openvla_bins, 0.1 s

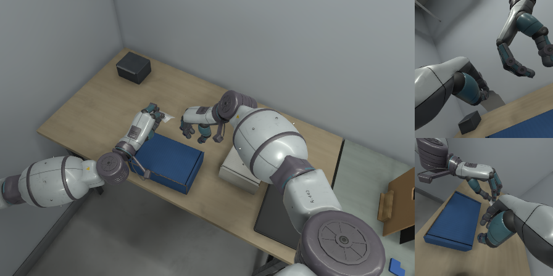R -43 -6 962, -8 54 84, -84 -48 23, 24, tips 21 36 153, 30 80 155, 6 80 154. L -176 -75 984, 28 -35 89, -27 86 43, 0, tips 21 -48 152, 30 -63 154, 6 -67 153. Base. Camera 987, 8 -54 -84

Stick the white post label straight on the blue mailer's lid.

128 128 128 128 128 128 52 128 128 128 128 128 128 128 128 128 131 143 120 128 128 128 0 128 128 128 128 128 128 128 128 128 128 128 128
